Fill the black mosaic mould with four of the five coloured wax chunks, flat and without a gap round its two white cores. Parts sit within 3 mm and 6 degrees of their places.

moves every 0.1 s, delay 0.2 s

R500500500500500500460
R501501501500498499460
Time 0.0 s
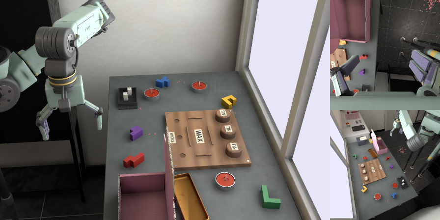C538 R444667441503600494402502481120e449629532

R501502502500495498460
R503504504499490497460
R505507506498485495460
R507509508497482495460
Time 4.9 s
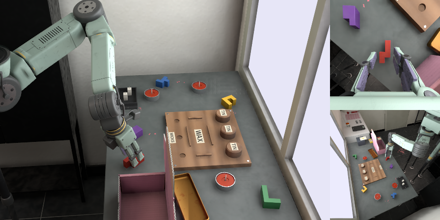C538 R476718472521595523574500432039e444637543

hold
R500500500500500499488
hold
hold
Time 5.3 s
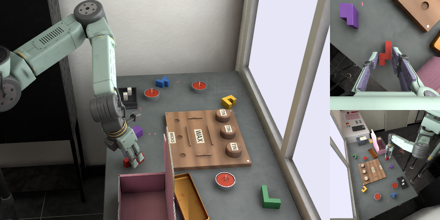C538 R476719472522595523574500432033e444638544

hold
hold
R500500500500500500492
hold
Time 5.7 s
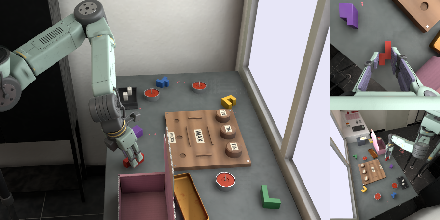C538 R476719472522595523574499432030e444638544

hold
R499490500
R498478501
R493463501
R486455502e488491507
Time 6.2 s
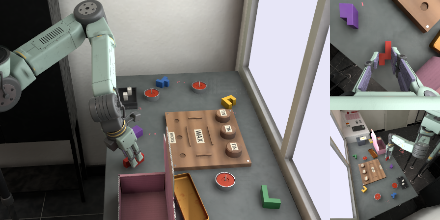C538 R476716472522595523574499432030e442635544

R478450503e487496510
R472450504e485492510
R469449505e481482507
R468449505e480479505
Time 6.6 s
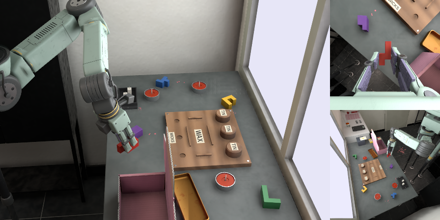C538 R470698473523595523573499432030e436631548

R467449505e479480504
R467451505e480481502
R468461504e483485502
R468473504e480483503
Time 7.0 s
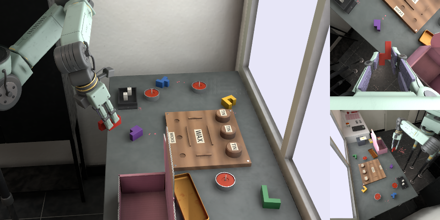C538 R456677475523595523573498432030e428623551

R470487504e481486503
R473496504e486493503
R480500503
R487501502
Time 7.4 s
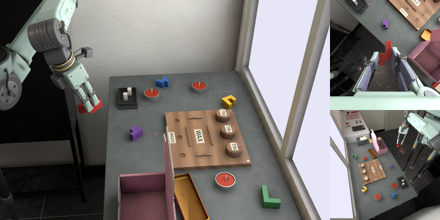C538 R444667477523595523573499432030e420618552

hold
R498500500
hold
hold
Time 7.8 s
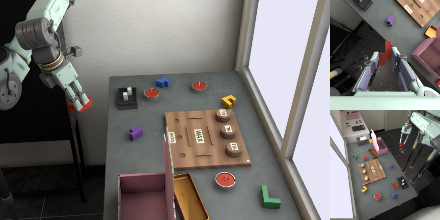C538 R439667477522595523574499432030e419619553

hold
B501497501
B504492503
B507485505
B509479506
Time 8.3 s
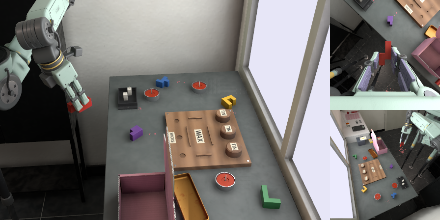C538 R440667477522595523574499433030e420619552

B511473508
B514468509
B516464511
B518460512
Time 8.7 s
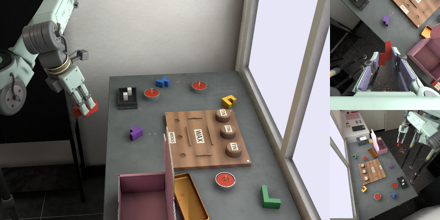C538 R446667470522595524575499434030e425619545

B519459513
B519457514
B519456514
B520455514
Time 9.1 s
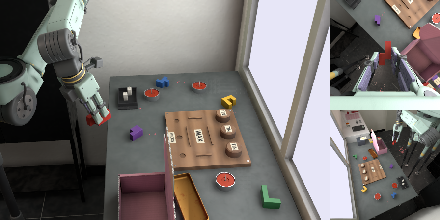C538 R458667460521595524578499437030e433619535

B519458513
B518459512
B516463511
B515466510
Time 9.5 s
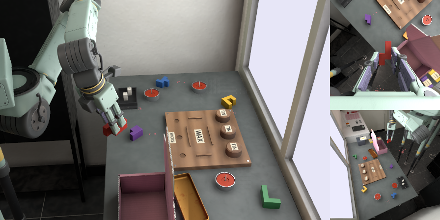C538 R470668450520595525580499440030e443619523

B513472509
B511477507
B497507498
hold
